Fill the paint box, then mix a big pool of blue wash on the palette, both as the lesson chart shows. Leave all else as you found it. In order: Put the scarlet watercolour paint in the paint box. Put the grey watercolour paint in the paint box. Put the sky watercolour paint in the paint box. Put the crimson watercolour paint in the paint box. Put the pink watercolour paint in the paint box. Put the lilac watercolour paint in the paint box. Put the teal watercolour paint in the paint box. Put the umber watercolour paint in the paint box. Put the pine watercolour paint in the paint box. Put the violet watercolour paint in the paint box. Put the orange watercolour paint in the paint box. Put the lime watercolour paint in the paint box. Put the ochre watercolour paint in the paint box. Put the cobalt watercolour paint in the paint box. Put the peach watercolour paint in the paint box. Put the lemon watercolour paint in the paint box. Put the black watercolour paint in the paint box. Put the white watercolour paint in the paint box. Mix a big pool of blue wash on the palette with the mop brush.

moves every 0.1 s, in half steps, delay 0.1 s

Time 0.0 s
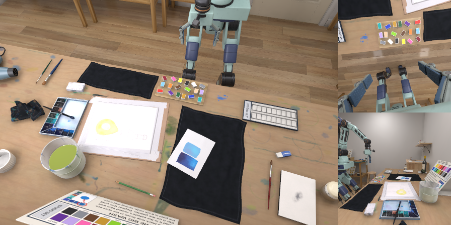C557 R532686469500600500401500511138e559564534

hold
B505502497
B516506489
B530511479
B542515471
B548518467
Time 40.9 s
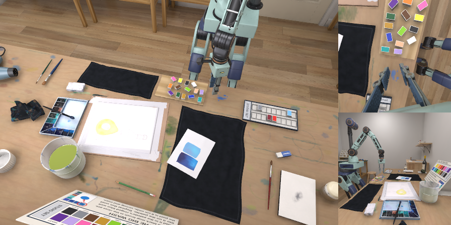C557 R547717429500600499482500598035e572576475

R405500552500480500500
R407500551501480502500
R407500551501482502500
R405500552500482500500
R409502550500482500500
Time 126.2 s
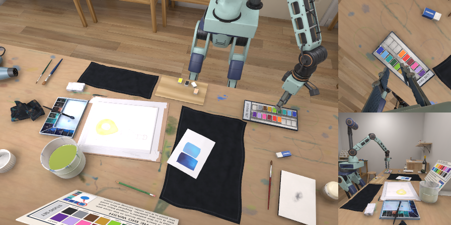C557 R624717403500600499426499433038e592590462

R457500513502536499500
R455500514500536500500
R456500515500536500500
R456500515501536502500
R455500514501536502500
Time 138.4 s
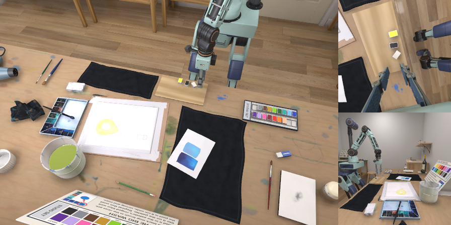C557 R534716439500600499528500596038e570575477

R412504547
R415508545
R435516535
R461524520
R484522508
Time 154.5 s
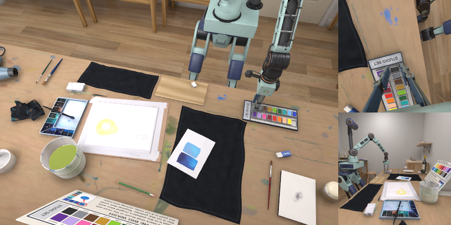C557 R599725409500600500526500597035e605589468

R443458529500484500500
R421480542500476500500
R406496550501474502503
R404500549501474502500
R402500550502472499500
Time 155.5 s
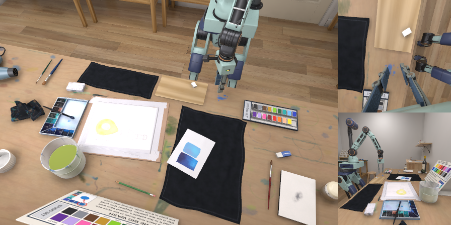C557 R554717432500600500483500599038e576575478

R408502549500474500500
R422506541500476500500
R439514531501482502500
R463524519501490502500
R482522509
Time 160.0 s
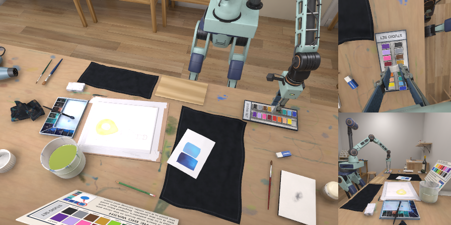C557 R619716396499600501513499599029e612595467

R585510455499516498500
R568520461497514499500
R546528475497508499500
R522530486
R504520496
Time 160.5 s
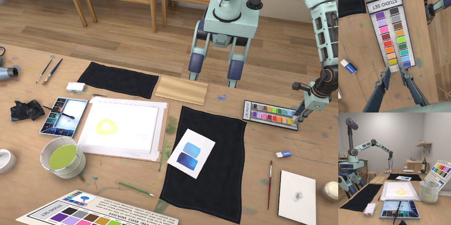C557 R640720386499600501526500597029e622611461

hold
R500498500
hold
R500502500
R500506500
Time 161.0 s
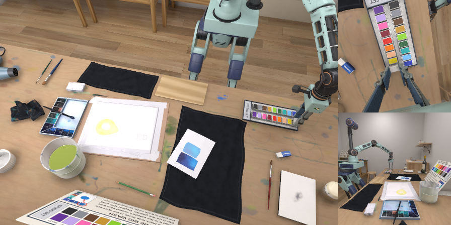C557 R641723385500600500526500597029e622612461

R501510502
R501512502
R500512500
R500510500
R500508500
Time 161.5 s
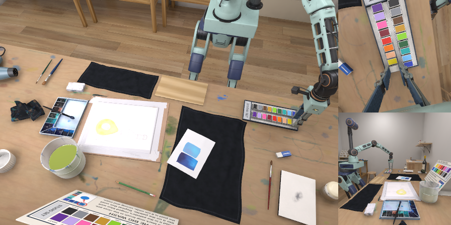C557 R641725385500600500526500597029e622614460

R500506500
R500504500
R500502500
hold
hold
R500500500500500500510
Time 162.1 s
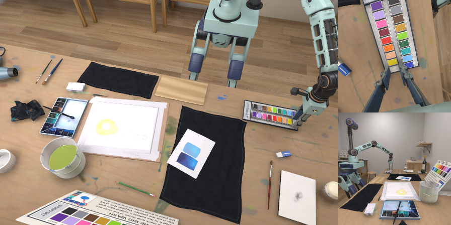C557 R641727385500600500526500597029e622614460

R500500500500500500506
hold
hold
R500492500
R500476500
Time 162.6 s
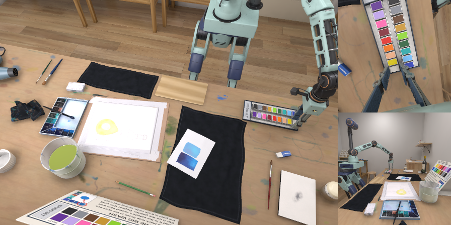C557 R641727385500600500526500597035e622614460

R490452498
R471430497
R445432494498502496500e473450514
R419458490495504491500
R400480488496504488500
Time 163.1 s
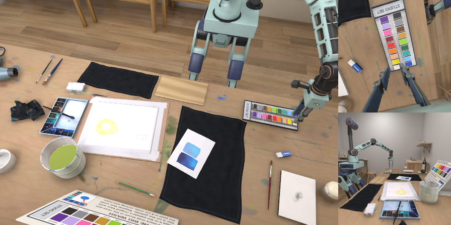C557 R634713384501600499526501597035e618605463

R393490487498504487500
R395492488497504490503
R395494488497504490500
R394494486497504490500
R392494485497504490500
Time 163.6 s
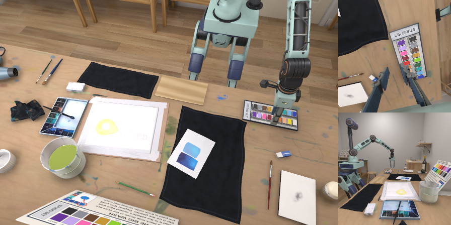C557 R606710381511599496530501595038e601596460

R393492487495502491500
R395492488495504491500
R395494488497504490500
R395494488497504490500
R395494488497504490500
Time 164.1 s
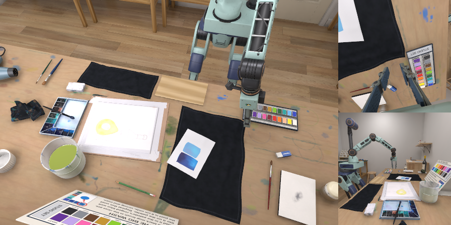C557 R577708377520598492533501594038e581595456

R397494487495504491500
R394494486495504491500
R393494487496504488500
R393494487496504488500
R395494488495504491500
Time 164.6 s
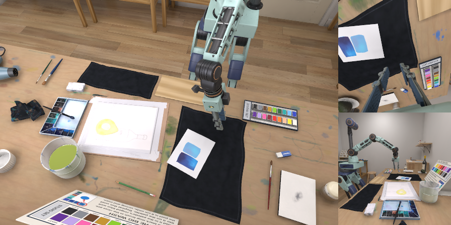C557 R547706373530595488537500593038e561602453

R395494488495504491500
R400494488495504491500
R414496490496502493500
R441496494497502495500
R467498497498502496500
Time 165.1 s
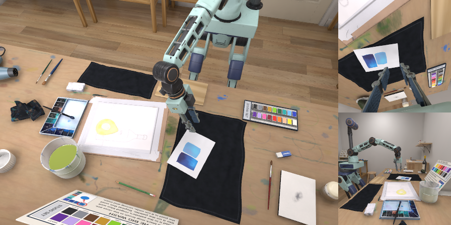C557 R520704370537591484539500592038e541616451

hold
hold
hold
hold
B499499500
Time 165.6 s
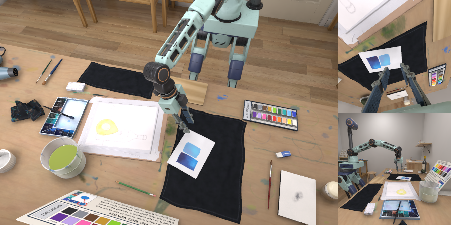C557 R516704370539591483540500592038e537620451

B500498500
B500496500
B500493500
B500490500
B501488500
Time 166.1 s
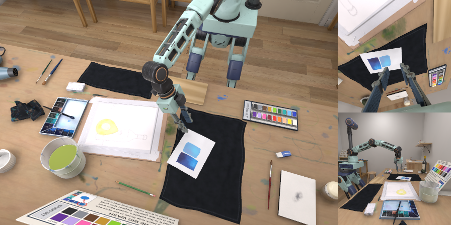C557 R514704370539591483540500592038e536620452

B501486500
B501484500
B501482499
B501480499
B501478500
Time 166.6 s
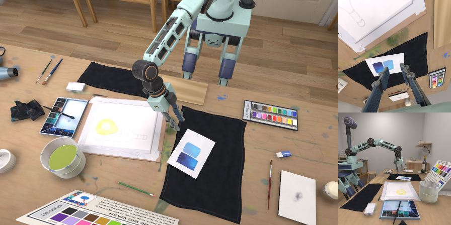C557 R505704372539591483540500592038e527620454

B501476500
B501474499
B501472499
B501471500
B502469500
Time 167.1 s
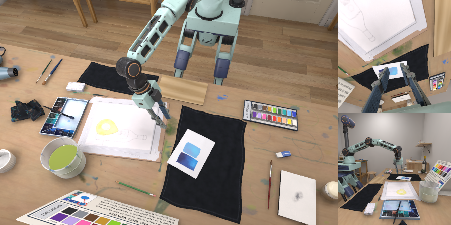C557 R492704375539591483540500591038e514620457

B502468499
B502467499
B501465499
B501464499
B502463499
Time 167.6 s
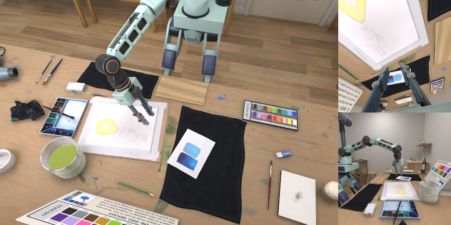C557 R472704380539591483541500591038e496620461

B502463500
B502462500
B502461499
B502460499
B502461499
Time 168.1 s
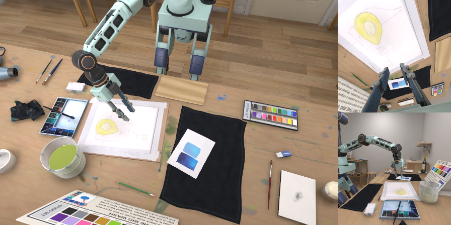C557 R451704384539591483541500591038e475620465

B502461499
B502461499
B501460499
B501461499
B502462500
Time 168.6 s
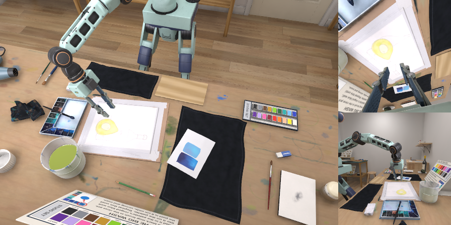C557 R429704390539591483541500591038e453620471

B502462500
B502463499
B502463499
B502465499
B501466499
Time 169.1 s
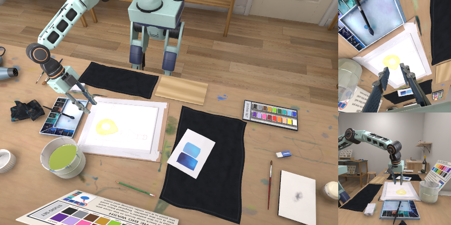C557 R408704394538591483541500591038e433620475

B501467499
B502468500
B502469500
B501471500
B501473499
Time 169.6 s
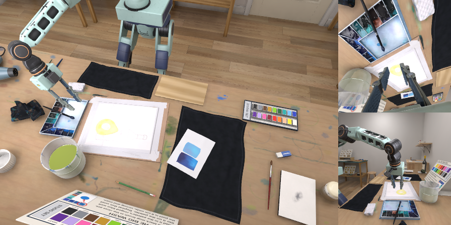C557 R390704398538591483542500591038e415620479

B501475499
B501478500
B501479500
B501481499
B501483499
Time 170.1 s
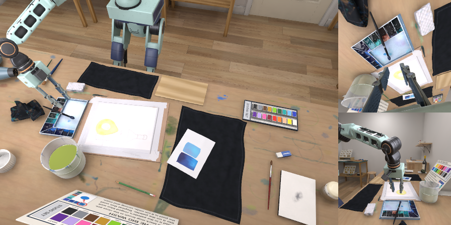C557 R378704402538591483542500591038e402620483

B501485500
B501487500
B500490500
B500492500
B500494500
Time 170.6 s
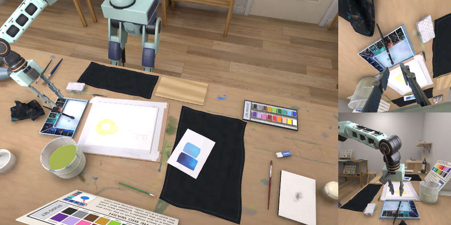C557 R370704403538591483542500591038e394620485

hold
hold
hold
hold
R498512496500500500484
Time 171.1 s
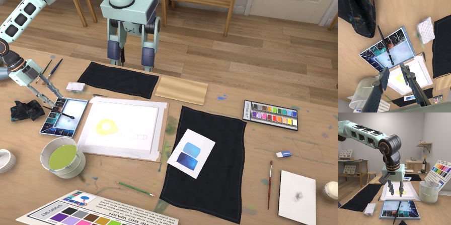C557 R369704404538591483542500591038e393620485

R499524494
R498544487500498500500
R498554483
R497550486500498500500
R497530490
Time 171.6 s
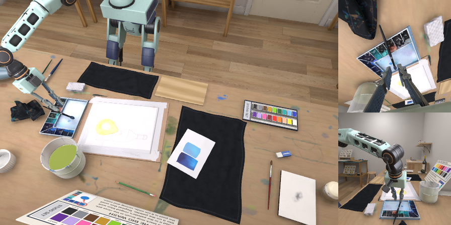C557 R369714401539591484541499591022e391628483

R498512496
hold
hold
R500500500
hold
hold
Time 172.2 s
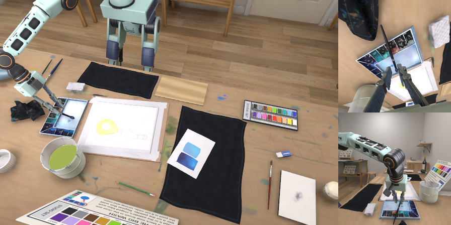C557 R369717400539591483540500592022e390633482

R501500497
hold
R499500498
hold
hold
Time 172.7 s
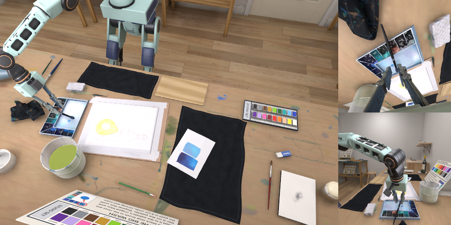C557 R369717400539591483540500592022e390634482

hold
R500514500
R500528500
R500538500
R500538500
R499536503
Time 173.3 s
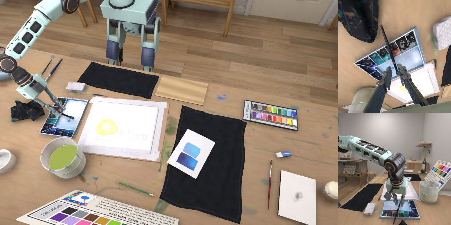C557 R369722400539591483540500592022e389637482

R500528500
R500514500
hold
hold
hold
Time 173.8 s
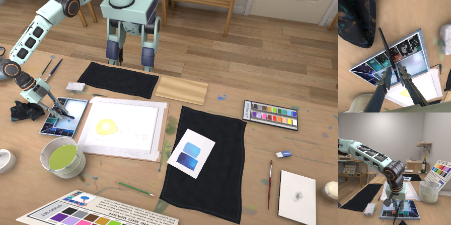C557 R369728400539591483540500592022e389640482

R500500500500498500478
hold
hold
hold
hold
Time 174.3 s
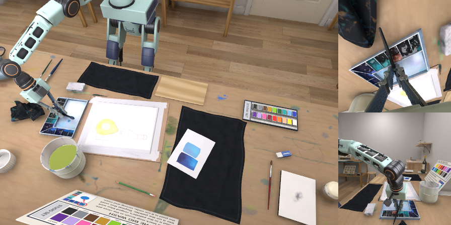C557 R369728400539591484539500592009e389641482

hold
R500492500
R500476500
R498458496497498504500
R491450491495492507500
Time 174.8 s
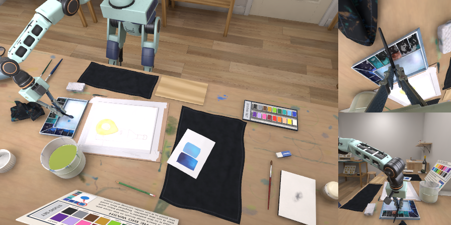C557 R369725400539591483539500592008e389639482

R489456488493484513500
R493474486491478518500
R497484486489474523500
R497486486488474524500
R497484486488474524500
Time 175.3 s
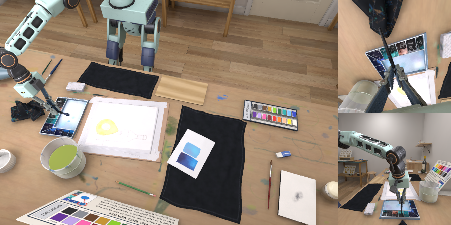C557 R367716396527594481520513597008e393630481

R500484487488474524500
R502484486488474524500
R503484487488474524500
R503484487488474524500
R505484488488474524500
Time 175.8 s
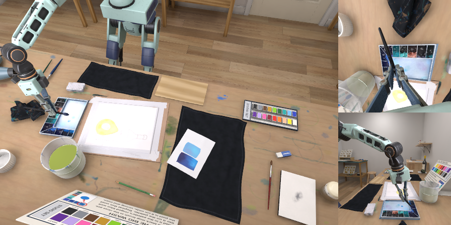C557 R367711392511596474491527596008e401618482

R505486488487474522500
R505486488487474522500
R506486490488474524500
R509486491488474524500
R510486493488474524500
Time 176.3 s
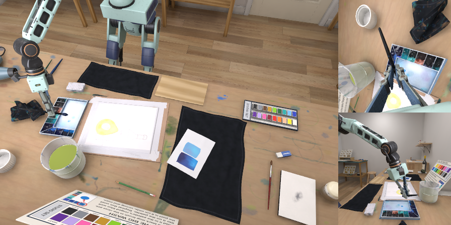C557 R368707389498593463461533586008e408607485

R508486494487474522500
R510486493487474522500
R511488495489476523500
R513490495489474523500
R512490496487474522500
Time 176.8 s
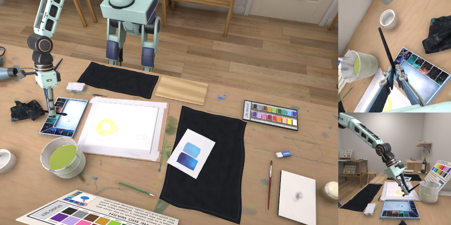C557 R371704388488586451434530569008e411598489

R512490496487474522500
R513490498487474522500
R513492498487474522500
R512492501488474522500
R513494503488474522500
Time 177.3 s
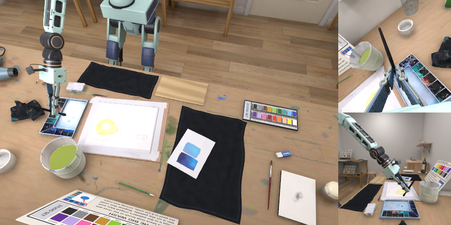C557 R375702387484576437414520546008e407593495

R514494502487474522500
R513494503487474522500
R511496504488474522500
R511498504489478519500
R508498503493484513500
